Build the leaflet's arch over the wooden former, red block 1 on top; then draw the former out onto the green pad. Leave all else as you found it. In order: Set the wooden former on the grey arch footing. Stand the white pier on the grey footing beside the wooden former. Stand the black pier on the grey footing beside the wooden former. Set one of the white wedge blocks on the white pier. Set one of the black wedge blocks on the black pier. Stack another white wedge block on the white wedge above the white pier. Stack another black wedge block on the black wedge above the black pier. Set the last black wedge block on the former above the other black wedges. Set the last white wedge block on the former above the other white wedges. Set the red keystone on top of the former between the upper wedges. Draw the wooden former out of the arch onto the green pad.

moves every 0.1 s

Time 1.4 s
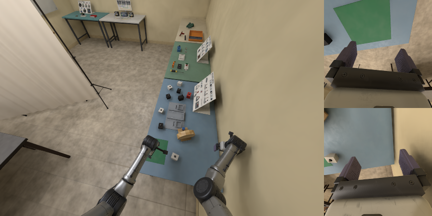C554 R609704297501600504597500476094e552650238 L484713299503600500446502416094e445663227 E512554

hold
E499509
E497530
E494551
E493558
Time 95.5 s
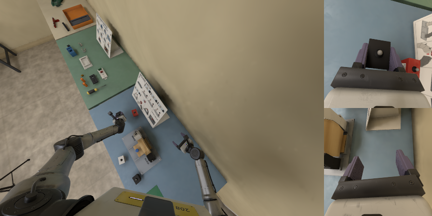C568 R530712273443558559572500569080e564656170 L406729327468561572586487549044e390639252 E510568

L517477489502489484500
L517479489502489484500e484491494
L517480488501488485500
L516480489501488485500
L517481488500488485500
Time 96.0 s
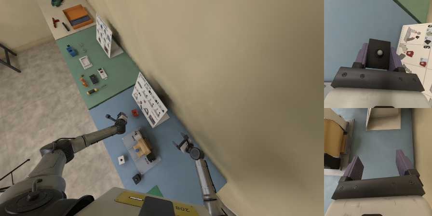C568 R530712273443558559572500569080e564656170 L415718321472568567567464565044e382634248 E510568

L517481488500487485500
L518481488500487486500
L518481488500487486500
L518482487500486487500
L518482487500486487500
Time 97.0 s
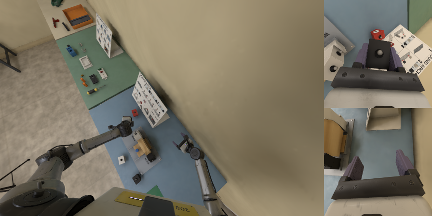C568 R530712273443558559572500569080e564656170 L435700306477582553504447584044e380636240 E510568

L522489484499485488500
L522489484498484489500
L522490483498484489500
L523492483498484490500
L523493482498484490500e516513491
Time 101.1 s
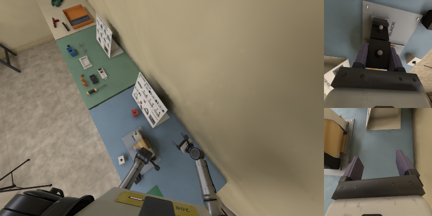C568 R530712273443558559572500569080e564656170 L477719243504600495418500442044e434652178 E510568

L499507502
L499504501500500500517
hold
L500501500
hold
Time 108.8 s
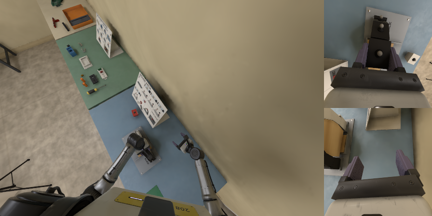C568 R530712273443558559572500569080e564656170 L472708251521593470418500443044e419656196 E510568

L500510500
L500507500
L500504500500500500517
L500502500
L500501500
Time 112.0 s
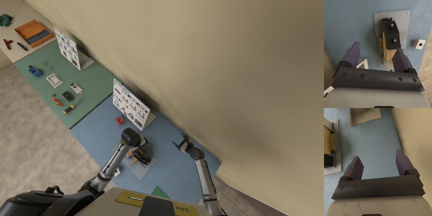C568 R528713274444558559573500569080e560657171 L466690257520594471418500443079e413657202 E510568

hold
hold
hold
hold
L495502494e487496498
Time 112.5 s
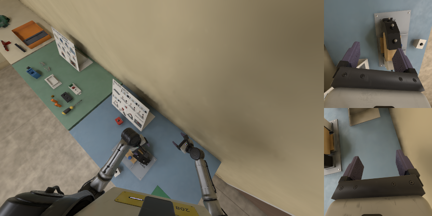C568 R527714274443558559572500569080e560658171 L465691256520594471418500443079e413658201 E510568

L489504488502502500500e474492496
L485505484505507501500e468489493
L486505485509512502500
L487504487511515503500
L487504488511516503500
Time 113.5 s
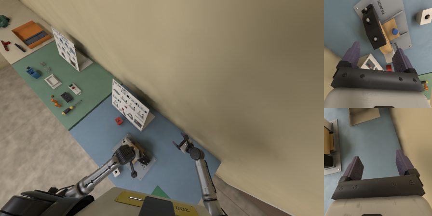C568 R527714274443558559572500569080e560657171 L453694243503600493401502484079e387646196 E510568

L488502488507517505500e485488494
L489501489507517505500e486489494
L489501488506517505500e485488498
L488501489505517505500e484489502
L488500489504517506500
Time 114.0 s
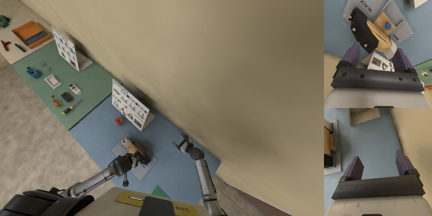C568 R527714274443557559572500569080e560658171 L447695237494600506401493515079e379640195 E510568

L488500488503518506500
L489500487503518506500
L489500488503517506500
L489500488502517506500
L488501488502517507500
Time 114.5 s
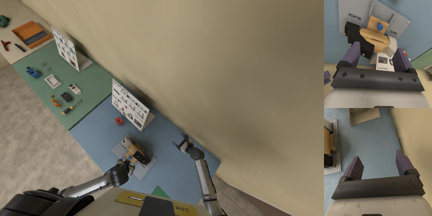C568 R527714274443558559572500569080e560657171 L441695231486598514413481545079e372634196 E510568

L488502488501517508500
L489503488501517508500
L490504489501518508500
L489505488500518508500
L489506489500517508500
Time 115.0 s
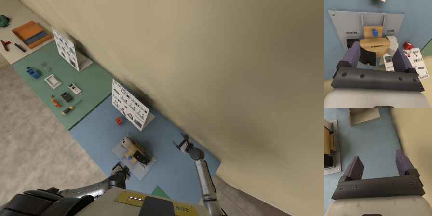C568 R527714274443558559572500569080e560657171 L435697225479595521433470567079e368631198 E510568

L490506489499516508500
L490507489499516509500
L490508490499516509500
L490509490499517509500
L491509490499517509500
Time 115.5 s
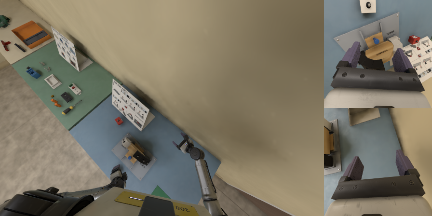C568 R527714274443558559572500569080e560657171 L429701219471591528465462585079e367630199 E510568

L491509490499516510500
L491510491498515510500e502503505
L492511491498515510500
L492511492498516510500
L492511491498516511500
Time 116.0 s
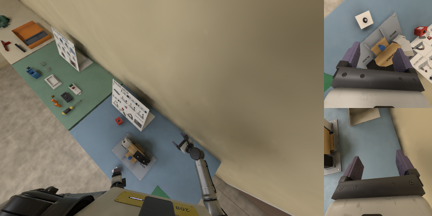C568 R527714274443558559572500569080e560658171 L425706214464586536498461592079e368631200 E510568

L492512492498515511500
L493512493498515511500
L493512494498515511500
L493512493497515511500
L493512494498515511500
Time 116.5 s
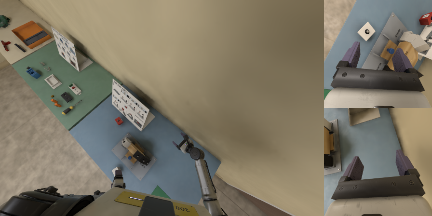C568 R527714274443558559572500569080e560658171 L421713211458580543531468589079e370634201 E510568

L493513494498515512500
L493513494498514512500
L493513495498514511500
L493513495498515512500
L493513497498515512500
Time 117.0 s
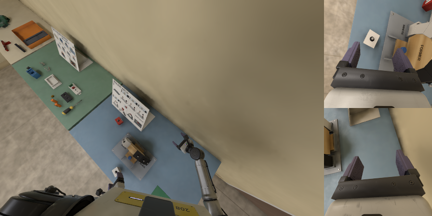C568 R527714274443558559572500569080e560658171 L417720208455572553560481578079e374638201 E510568

L494514497498514512500
L493514499498514512500
L493515500498513511500
L494515502499512510500e510509506
L496513503499508507500
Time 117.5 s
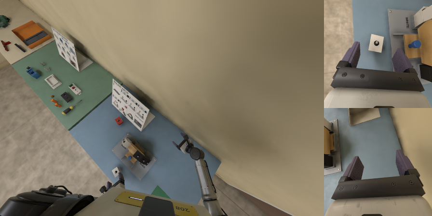C568 R527714274443558559572500569080e560658171 L414727207455564562579497561079e379642202 E510568

L497510504
L498506502500501501500
hold
hold
hold
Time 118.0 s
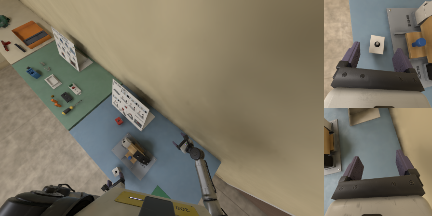C568 R527714274443558559572500569080e560657171 L413730208455563564581500558079e381643203 E510568

L495513507499499500485
L490527513
L489533517
L491530514
L493522510
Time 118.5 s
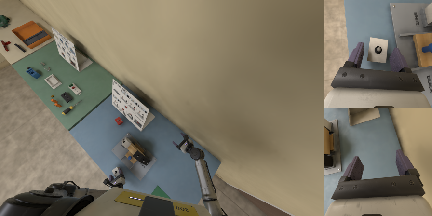C568 R527714274443558559572500569080e560658171 L409742214454563563581500559064e386647205 E510568

L495514507500499499460
L498506503500500499460
L500501500500500500460
L500500499500500500460
L500500500500500500490
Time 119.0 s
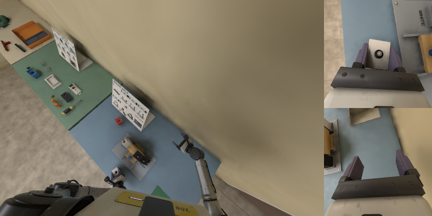C568 R527714274443558559572500569080e560657171 L407746216454563563581500559045e388648205 E510568

L500500500500500500490
L500500500500500500490
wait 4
L500492500
L501483501
L503473507500498500500
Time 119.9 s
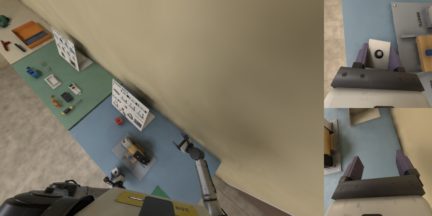C568 R527714274443558559572500569080e560657171 L408742216454563563581500559044e385646205 E510568

L507467516500497500500
L512464525500496500500
L516464531500495501500e487492517
L518467534500494500500e492496518
L520469536499494499500e494497518
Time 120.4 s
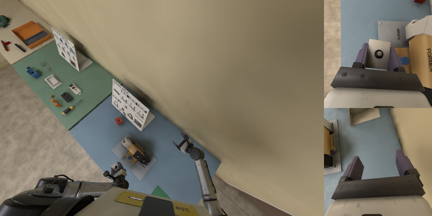C568 R527714274443557559572500569080e560658171 L414725228450564558576500565044e377641212 E510568

L520470536495495495500
L521472536491495491500
L521474536489495489500
L522475536488495488500
L523477536488495488500
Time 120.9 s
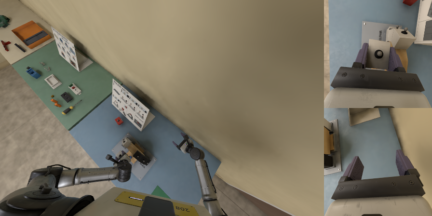C568 R527714274443558559572500569080e560657171 L426710247456579542569500572044e372638223 E510568

L522481535489495488500
L520491530491496490500
L515501523494497492500
L509508513
L503510505499499498500
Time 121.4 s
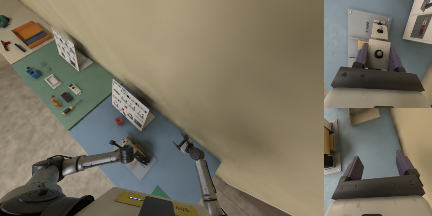C568 R527713274443558559572500569080e560657171 L434706261467590527564500577044e374638231 E510568

hold
hold
L500500500
hold
L500501500
L500505500
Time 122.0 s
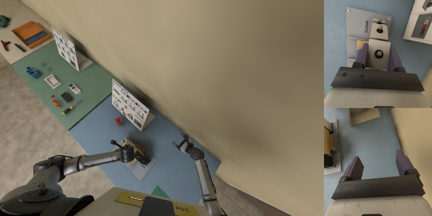C568 R527714274443558559572500569080e560657171 L434708261468591527564500577044e374638231 E510568

L500510501
L500511501
L500510500
L500507500
L499505500501500500517
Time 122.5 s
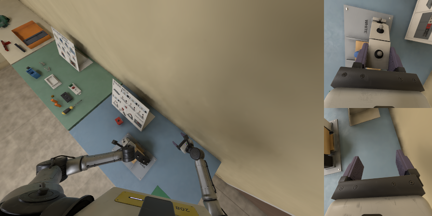C568 R527714274443558559572500569080e560657171 L434713261468591527564500577044e376640230 E510568

L500502500
hold
L500500500
hold
hold
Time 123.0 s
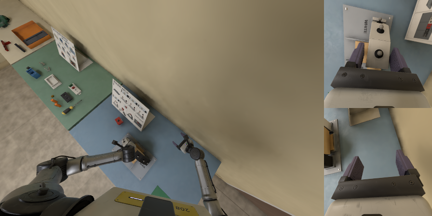C568 R527714274443558559572500569080e560657171 L434714261468590528564499577061e376640230 E510568

hold
hold
L502493498500500500518
L504484497
L506472495
L505465498500501501500
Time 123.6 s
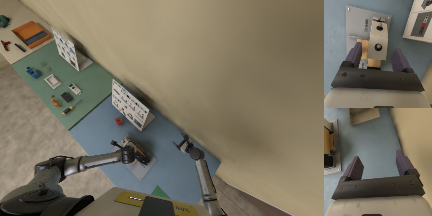C568 R527713274443558559572500569080e560657171 L436705260468590528564499577076e375639230 E510568

L496469512503502505500
L484478530508503509500
L475491541511504512500
L472502543511504513500
L472510543511505513500
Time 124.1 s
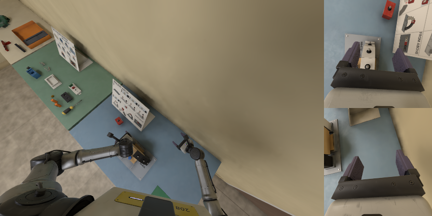C568 R527714274443558559572500569080e560657171 L426699277455578543569500572079e373635236 E510568

L472512542511505512500
L472514541509505508500
L473517540505505504500
L474520539501505501500
L476524537500504500500
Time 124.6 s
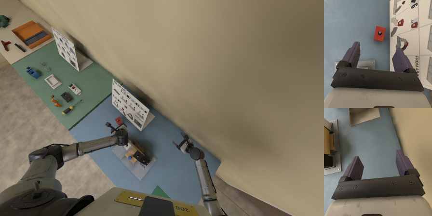C568 R527713274443558559572500569080e560657171 L413707296451568554575500567079e372633243 E510568

L479529533500504500500
L482532528500505500500e510504511
L487531520500504500500e512506509
L490527515500503500500
L495520508
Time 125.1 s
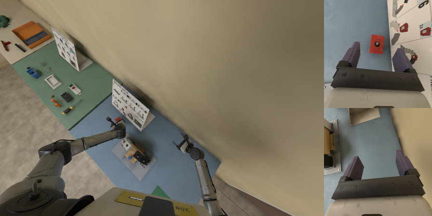C568 R527714274443558559572500569080e560658171 L404723310454568558579501561079e377635247 E510568

L497512504
L498505502
hold
L500500500
hold
L500502501500500500485
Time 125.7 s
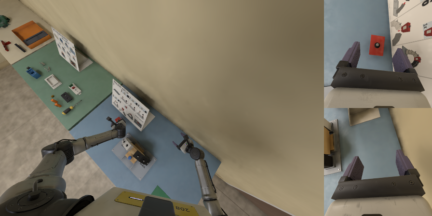C568 R527714274443558559572500569080e560658171 L403726311455568558579501561079e379637248 E510568

L495514506
L491527512500499499500
L490533515
L490530514
L492523510
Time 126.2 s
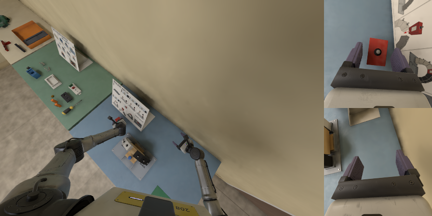C568 R527714274443558559572500569080e560658171 L399738317455568557579500562065e388642251 E510568

L496514505500500500460
L498506502500500500460
L500501501500500500460
L499499500500500500460
L500500500500500500490
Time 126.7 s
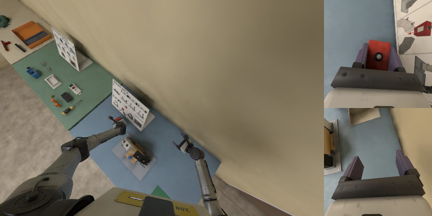C568 R527714274443558559572500569080e560657171 L398742318455568557579500562045e392644252 E510568

L500500500500500500490
L500500500500500500490
hold
hold
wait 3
L500492500
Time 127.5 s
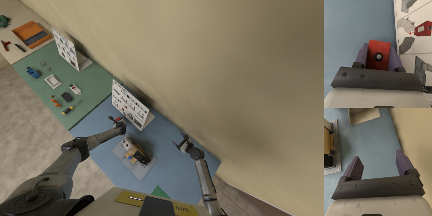C568 R527714274443558559572500569080e560657171 L398742318455568557579500562045e392644251 E510568

L501483500
L505472501500501500500
L512464502500502500500
L521460502500503500500
L526459502500504500500
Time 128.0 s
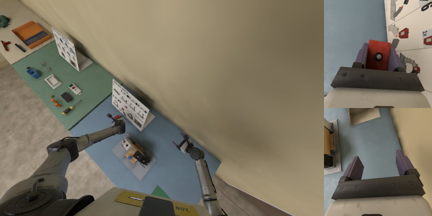C568 R527714274443557559572500569080e560658171 L403727318456568558580500560045e382637251 E510568

L530460502500505500500
L530462503500505501500
L527467503500504501500e496492509
L523474502500503500500
L515483501500502500500
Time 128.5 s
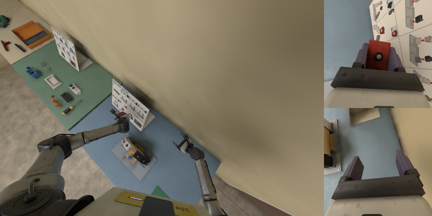C568 R527714274443558559572500569080e560658171 L416710319460568561584501554045e377632254 E510568

L509490501
L505495501
L502498501
hold
hold
B499499503
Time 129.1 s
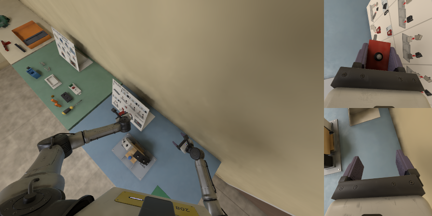C568 R527714274443558559572500569080e560658171 L419706320461568562585501553045e378632254 E510568

B498496511
B496492522
B492488534
B489483545
B487479555
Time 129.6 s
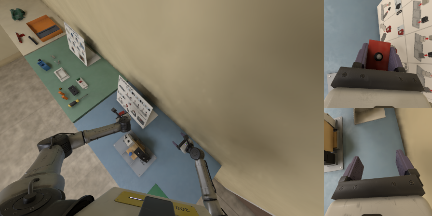C568 R528714271442557558571500571080e564657169 L419706315460568561584501555045e379632249 E510568

B484477564
B481475571
B478474576
B475474579
B473475581
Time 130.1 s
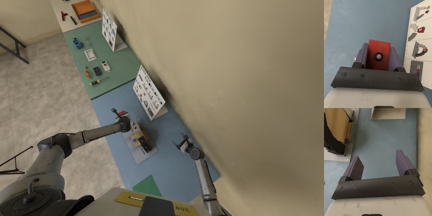C568 R529713274442558557570500571080e565657171 L420705316459568561583501555045e380632250 E510568

B472477581
B471479579
L500500500501500500500 B472482575
L500500500 B473485569
B476488561
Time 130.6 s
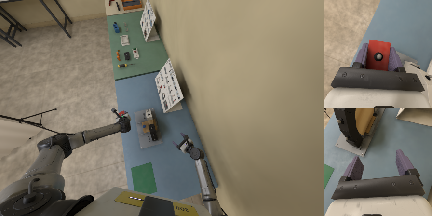C568 R526714276443558558571500570080e561657173 L418706320461568562584500554045e375632250 E510568

B479490553
B483493543
B487496532
B492498520
B497499509
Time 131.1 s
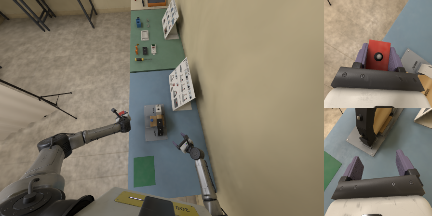C568 R524709279443558558571500570080e559653177 L416701324460568562584500554045e375627258 E510568

hold
hold
hold
hold
hold
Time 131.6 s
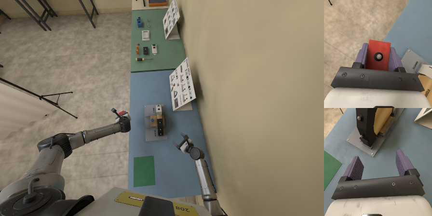C568 R525709280443558558572500570080e559653177 L416701325461568562585500553045e375628259 E510568

L508498500500501500500
L517496500500503500500
L530494501500505500500
L539492502500507500500
L547490502500509500500
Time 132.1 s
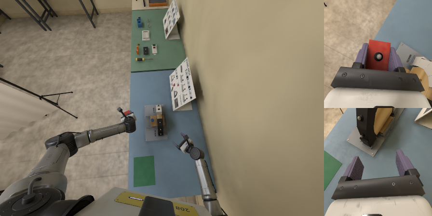C568 R525709280443558559572500570080e559653177 L430698325466568565589500546045e380630261 E510568

L551489502500509500500
L552488501500509500500
L552488501500510500500
L551490501500510500500
L552490502500510499500
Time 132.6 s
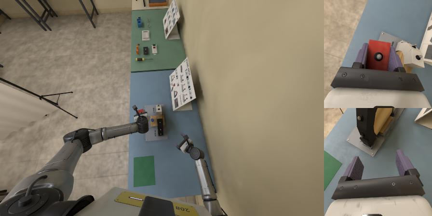C568 R525709280443558559572500570080e559653177 L454693326477568569595500532045e393635267 E510568

L553491501500510499500
L552492501500510500500
L551496501500509500500
L550499501500509500500
L541506500500508500500
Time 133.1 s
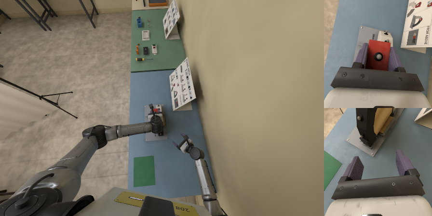C568 R525709280443558559572500570080e559653177 L482690327489568572599500515045e410639272 E510568

L529512500500506500500
L515513500
L505510500
L500506500
hold
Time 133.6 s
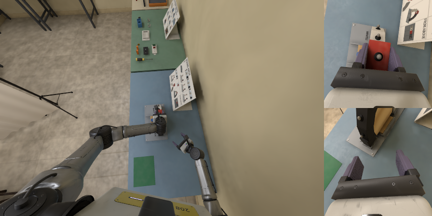C568 R525709280443558559572500570080e559653177 L490696327493568573600500510045e417641273 E510568

hold
hold
L500505500
L500510500500500499500
L500513500
L500512500
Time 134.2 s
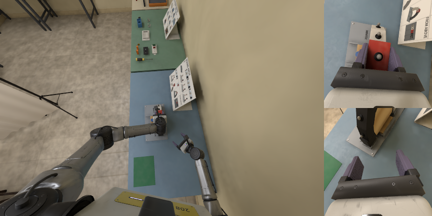C568 R525709280443558558572500570080e559653177 L490699327493568573600499510045e418641272 E510568

L500509500
L501506499
L500503499
L500502500500500500517
hold
